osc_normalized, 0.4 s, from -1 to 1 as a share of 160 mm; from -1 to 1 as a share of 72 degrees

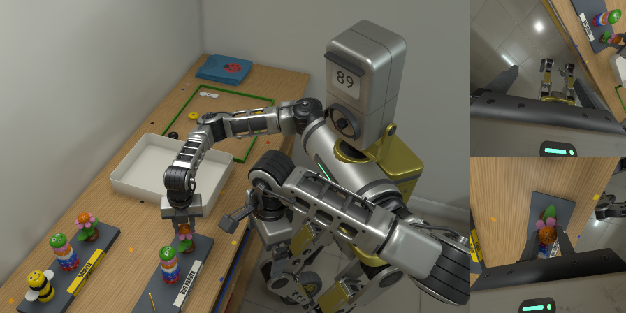R 471 -114 128, 0 0 -100, -97 22 0, 34. L 358 186 400, 0 0 -100, 0 -100 0, 110. Base. Camera 563 589 1069, -24 -69 -69, -95 33 1

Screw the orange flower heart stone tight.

[0.000, 0.000, 0.000, 0.000, 0.000, -0.006, 0.11, 0.000, 0.000, 0.000, 0.000, 0.000, 0.000, -1.00, 0.000, 0.000, 0.000]
